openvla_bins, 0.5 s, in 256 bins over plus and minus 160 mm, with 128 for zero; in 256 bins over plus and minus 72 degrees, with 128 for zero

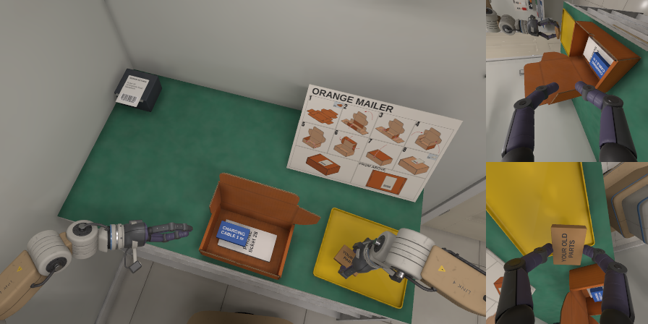R 291 263 970, -10 32 94, -66 68 -31, 43, tips 0 -29 145, 0 31 146. L -148 175 906, 92 0 38, -34 45 83, 26, tips 0 21 146, 0 -21 147. Base. Camera 1896, 0 -41 -91

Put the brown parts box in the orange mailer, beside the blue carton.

38 109 135 128 118 106 57 128 128 128 128 128 128 127 128 128 128 128 128 52 128 128 128 128 128 128 128 128 128
